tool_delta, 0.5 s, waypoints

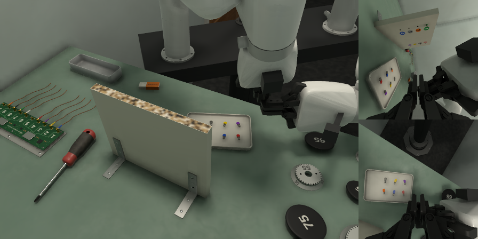R 152 400 474, 12 94 32, 99 -12 -1, 7. L 173 422 446, -100 0 2, 0 -98 17, 4. Camera 1339, -4 71 71, 100 6 0

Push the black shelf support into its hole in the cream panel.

R503500503499479500515 L500500500500500500496
